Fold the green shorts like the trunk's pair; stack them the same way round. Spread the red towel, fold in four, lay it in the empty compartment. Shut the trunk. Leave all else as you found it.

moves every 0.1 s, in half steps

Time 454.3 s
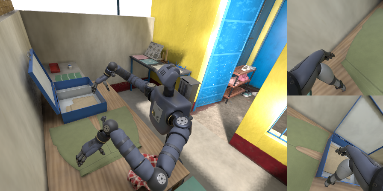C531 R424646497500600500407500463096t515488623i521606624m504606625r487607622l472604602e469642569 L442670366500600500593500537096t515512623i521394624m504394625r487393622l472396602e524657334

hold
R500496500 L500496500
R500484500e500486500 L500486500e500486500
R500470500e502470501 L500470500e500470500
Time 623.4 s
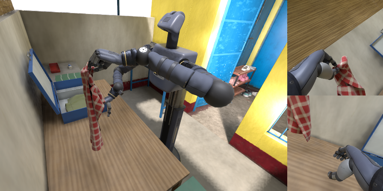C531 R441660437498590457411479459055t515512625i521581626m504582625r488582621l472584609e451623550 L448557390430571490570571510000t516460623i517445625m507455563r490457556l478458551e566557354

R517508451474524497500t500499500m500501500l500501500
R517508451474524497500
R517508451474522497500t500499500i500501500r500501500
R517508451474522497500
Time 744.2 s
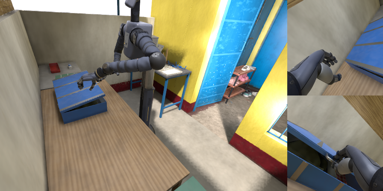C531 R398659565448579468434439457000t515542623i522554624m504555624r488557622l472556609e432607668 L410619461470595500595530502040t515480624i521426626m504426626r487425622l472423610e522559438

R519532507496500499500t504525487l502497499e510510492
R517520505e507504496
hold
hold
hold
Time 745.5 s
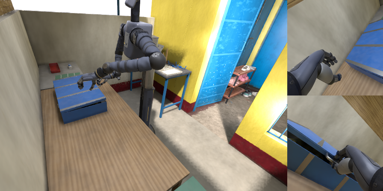C531 R399668566445576466436435458000t515542623i522553624m504554624r488557622l473555609e435611664 L410619461470595500595530502040t515480624i521426626m504426626r487425622l472423610e522559438

R512530503t505525487i498488495
R512528503
R510520501l502499500
hold
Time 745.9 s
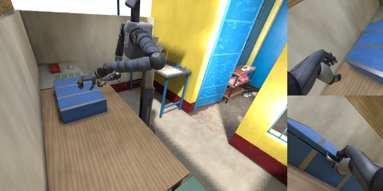C531 R399673566445576466436435458000t515543623i522553624m504554624r488556622l473556609e436612663 L410619461470595500595530502040t515480624i521426626m504426626r487425622l472423610e522559438

hold
Rl501498499
hold
R510508501r500496498
R510512501l501499500
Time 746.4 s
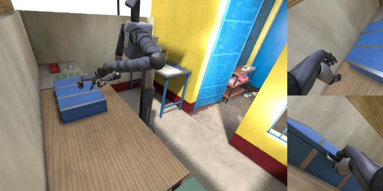C531 R399674566445576466436435458000t515543622i522553624m504553624r488556621l473557609e436612663 L410619461470595500595530502040t515480624i521426626m504426626r487425622l472423610e522559438

R510514501499500498500t505526487i498487494m501497498
R508512502m501497499
R508512502t505524488l500496499
R508510502i500486494m500496498
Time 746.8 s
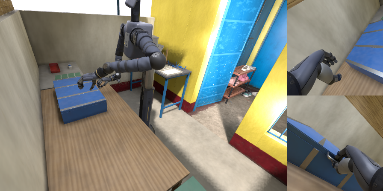C531 R399675566445576465436435459000t515546622i520553624m505553624r487555621l473560610e436613662 L410619461470595500595530502040t515480624i521426626m504426626r487425622l472423610e522559438

Rt505522489r500497499
Rl501494498
R506516502t504517493i498490496r500498499l501495499
Rt501506498i498496499m500499500r501500500l500498500
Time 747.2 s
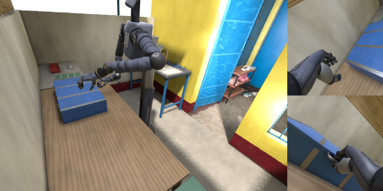C531 R399676566445576465436435459000t515547622i523553624m504552623r487554620l473561610e436613661 L410619461470595500595530502040t515480624i521426626m504426626r487425622l472423610e522559438

R508510502t500499500i499501500m500501500r500502500l500501500
R509506504501500498500t500497500i500501499m500502500r500504501l500501500
R509504506t500500499i500499499m500499500r500501500l500498500
R507500506t500499500i500500499m500501500r500501500l501499500
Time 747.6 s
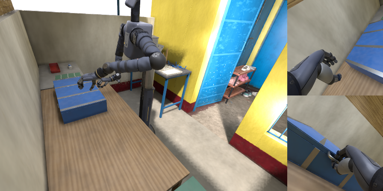C531 R400676566446576465436435459000t515544622i522555624m504553623r488557621l472564610e436613661 L410619461470595500595530502040t515480624i521426626m504426626r487425622l472423610e522559438

R505496505t500496500i500503500m500504500r500504500l501502499
R505496503t500488502i500510501m500508501r500505500l500505499
R505494503t500491502i499508501r500506500l500502499
R503492503t500487502i499510501m500510502r500509500l499505500
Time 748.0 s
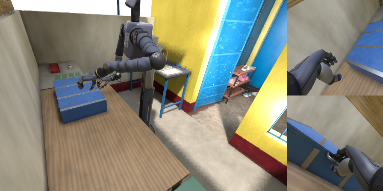C531 R401674566446576465436436459013t515535624i522564625m504560624r487563621l473567609e436613662 L410619461470595500595530502040t515480624i521426626m504426626r487425622l472423610e522559438

R503490505t500493501i499503500m500506501r500506500l500502500 Lt500503500i500497500m500497500r500497500l500497500
R509484506t500493500i500503500m500506500r500505500l500504500 L502500501
R516478508t500496500m500503500l500502500 L504502499t500503500i500497500m500497500r500497500l500497500
R524472512t500496500i500502500m500503500 L509504498t500503500i500497500m500497500r500497500l500497500
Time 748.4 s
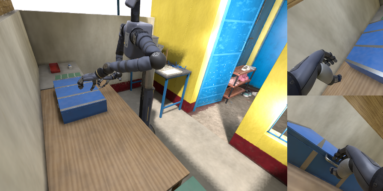C531 R403670568446577465436436459026t515527624i521568625m504568625r487569621l473571609e437611665 L411619461470595500595530502046t515483624i521423626m504422626r487422622l472420610e522558438

R527468515l500501500e500486523 L511504497t500504500i500497500m500497500r500497500l500497500
R525468517 L513504497t500505500i500496500m500496500r500496500l500496500
R515472514t501495500i500504500m500504500r500504500l500505500 L513504497
R505476512501500498500i500505500m500505500r500505500 L516504496500498500500t500505500i500496500m500496500r500495500l501496499
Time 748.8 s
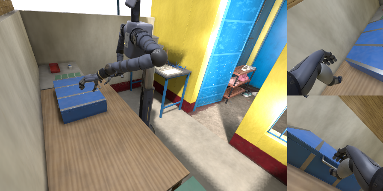C531 R408664571446577465436436458033t515523624i521571625m504571625r487571621l473574609e437608670 L414620460470595500595530502055t515488625i521418626m504418626r487418622l472416610e523554438

R497478512503500497500t500496500 L518504496500496500500t500503500
R493480513503500495500t500494500i500506500m500506500r500506500l500505500 L519506492500496500500t500505500i500495500m500495500r500495500l501498500
R491480518503500495500t500496500i500504500m500504500r500504500 L520506493l500497500
R488480522503500495500t500492500i500507500m500507500r500507500l500506500 L524506494500498500500t501505500i500495500m500495500r500495500
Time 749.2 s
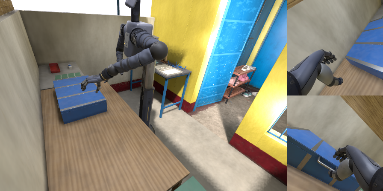C531 R406659574449580467433439457045t515517624i521577625m504577625r487578621l473580609e436605674 L418622459470595499595530504065t514493625i521413626m504413626r487413622l473412609e522544437

R488480524503500495500t500496500i500503500m500503500r500503500 L526506494500496500500l500496499
R487480526502500494500t500492500i500508500m500508500r500508500l500506500 L527506493500496500500t500505500i500495500m500495500r500495500l500494498
R487482527503500495500t500497500i500503500m500503500r500503500l500503500 L529508491500496500500t500504500m500496500
R486484529503500497500t500491500i500509500m500509500r500509500l500508499 L530508489500496500500t500506500i499495500m500494500r501495500l500495498
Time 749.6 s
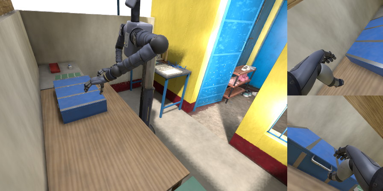C531 R403656580452582469431443455059t515510624i521584625m504584625r487584621l473586609e434598679 L424623457469595498595531507076t515498625i522408626m504408626r487407622l473406607e521537437

R486484529503500497500t500497500i500503500m500503500r500503500l500503500 L530506489500496500500i499496500
R486486529503500495500t500491500i500509500m500509500r500509500l500507498 L528506489500496500500t500505500i500495500m500495500r500495500l500496498
R484486529503500495500t500497500i500503500m500503500r500503500l500502499 L527508491500496500500t500504500i500495500m500496500r500495500l500496498
R486488529503500495500t500490500i500509500m500509500r500509500l499508497 L527508491t500505500i500495500m500495500r500495500l500496498
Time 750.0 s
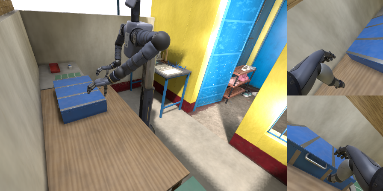C531 R400653587455585471429447454074t515503624i521592625m504592625r487592621l473593608e432591684 L430625455469595497595531510089t515505625i521401626m504402626r488401622l472401605e523533438

R487490527503500495500t500497500i500503500m500503500r500503500l499503499 L525506492500496500500t500504500i500496500m500495500r500495500l500497499
R487490526503500495500t500490500i500509500m500510500r500510500l499508496 L523504492t500504499i500497499m500495499r500496500l500497499
R488492522503500495500t500496500i500504500m500504500r500504500l500503499 L520504493500498500500t500504499i500496499m500495500r500495500l500497498
R491494518503500495500t500491498i499506499m500510500r500509500l500507496 L516504494500496500500t500504499m500496500r500496500
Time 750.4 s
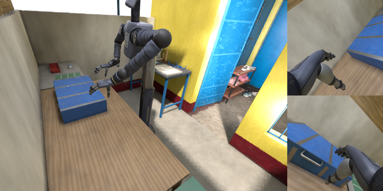C531 R398651592459587473427451453092t515493624i521600626m504600625r487601622l472599605e430585688 L435626453469595496594531512096t515510624i521398625m504395625r488395622l472397603e524530439

R492496516i500506499 L514504495
R494498509501500498500r500505500 L509502498
hold
R500500500
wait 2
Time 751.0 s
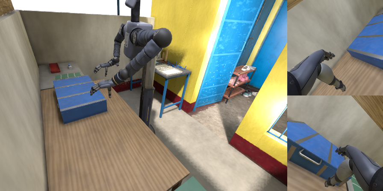C531 R397650594460588474426452452096t515488623i521606624m504606625r487607622l472604602e430582689 L436626453469595496594531513096t515512623i521395624m504394626r487393622l472396602e525529440

hold
R500502500
R498504499
R496506499
hold
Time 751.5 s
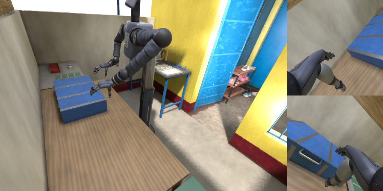C531 R396651593460588474426452452096t515488623i521606624m504606625r487607622l472604602e430582689 L436626453469595496594531513096t515512623i521395624m504394626r487393622l472396602e525529439

hold
hold
hold
hold
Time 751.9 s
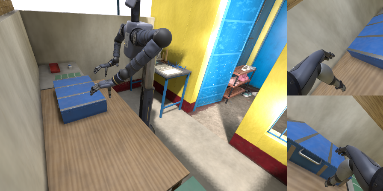C531 R396651593460588474426452452096t515488623i521606624m504606625r487607622l472604602e430582689 L436626453469595496594531513096t515512623i521395624m504394626r487393622l472396602e525529439

hold
hold
hold
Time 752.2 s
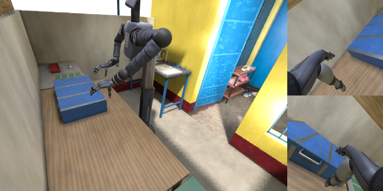C531 R396651593460588474426452452096t515488623i521606624m504606625r487607622l472604602e430582689 L436626453469595496594531513096t515512623i521395624m504394626r487393622l472396602e525529439

hold
hold
hold
hold
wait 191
done
